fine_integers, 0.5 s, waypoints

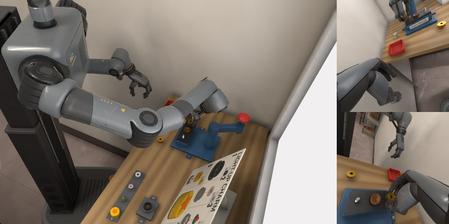R 555 31 83, 1 0 -100, -51 86 0, 22, tips 18 27 124, 25 65 124, 6 66 125, -13 42 56. L 314 237 44, -10 -1 -99, -99 -5 11, 40, tips 17 -18 123, 26 -75 124, 6 -75 125, -13 -40 67. Base. Camera 385 -759 932, 6 70 -71, 100 -2 6
55500,3138,8347,-8347,30191,5,2215,1777,2689,12359,2520,6546,12443,560,6564,12461,-1349,4200,5616,31389,23652,4368,22184,-21077,-1054,4041,1658,-1824,12338,2613,-7529,12431,560,-7502,12471,-1310,-4018,6670,0,0,0

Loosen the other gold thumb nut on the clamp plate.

55316,3002,8637,4317,31087,-62,3100,1727,2346,12356,2544,7008,12443,560,7066,12464,-1336,4069,6562,31365,23650,4372,22187,-21079,-1053,4068,1667,-1814,12340,2591,-7499,12432,560,-7497,12475,-1322,-4043,6592,3,0,0
